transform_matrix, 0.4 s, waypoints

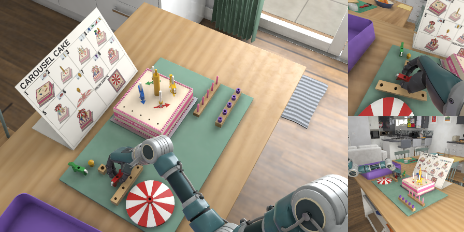R 334 -630 45, 34 14 -93, 37 -93 0, 19, tips 15 30 124, 24 64 125, 6 63 125, -10 40 66, -21 39 59. Base. Camera 428 -89 1143, -28 -49 -82, -87 49 0
matrix: 0.863 0.374 0.338 0.334 0.347 -0.927 0.141 -0.630 0.366 -0.005 -0.930 0.045; gripper: 0.019; thumb: 0.015 0.030 0.124; index: 0.024 0.064 0.125; middle: 0.006 0.063 0.125; ring: -0.010 0.040 0.066; little: -0.021 0.039 0.059
base: 0.000 0.000 0.000

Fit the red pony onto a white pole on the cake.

matrix: 0.858 0.385 0.339 0.334 0.357 -0.923 0.145 -0.630 0.369 -0.004 -0.930 0.044; gripper: 0.009; thumb: 0.015 0.035 0.124; index: 0.024 0.060 0.125; middle: 0.006 0.058 0.125; ring: -0.010 0.040 0.065
